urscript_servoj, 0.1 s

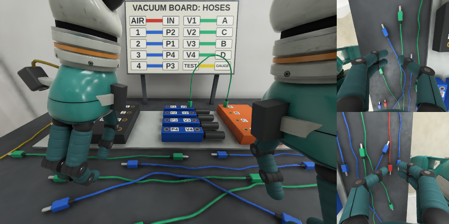R joints 96 51 -93 130 -86 81 95, 269 -139 87, -14 -19 -97, -99 -2 14, 21, tips 0 -20 145, 12 19 146, -12 19 147. L joints 101 46 -97 118 -84 79 82, 331 119 86, -9 21 -97, 98 -13 -12, 21, tips 0 20 145, 12 -19 147, -12 -19 147. Torso joints 484. Base. Head 0 29. Camera 199 0 247, 88 0 -48, 0 -100 0
servoj([1.6804, 0.8944, -1.6205, 2.2766, -1.5006, 1.4103, 1.6568]) # right
rq_move(212) # right
set_thumb([0.000, -0.020, 0.145]) # right
set_index([0.012, 0.019, 0.146]) # right
set_middle([-0.012, 0.019, 0.147]) # right
servoj([1.7618, 0.8062, -1.6859, 2.0598, -1.4725, 1.3824, 1.4225]) # left
rq_move(212) # left
set_thumb([0.000, 0.020, 0.145]) # left
set_index([0.012, -0.019, 0.147]) # left
set_middle([-0.012, -0.019, 0.147]) # left
set_torso([0.484])
set_base([0.000, 0.000, 0.0000])
set_head([0.0014, 0.5000])

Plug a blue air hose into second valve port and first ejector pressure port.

servoj([1.6802, 0.8950, -1.6207, 2.2766, -1.5010, 1.4099, 1.6560]) # right
set_index([0.012, 0.018, 0.146]) # right
set_middle([-0.012, 0.019, 0.146]) # right
servoj([1.7647, 0.7883, -1.6965, 2.0444, -1.4596, 1.4068, 1.4215]) # left
set_middle([-0.012, -0.019, 0.146]) # left
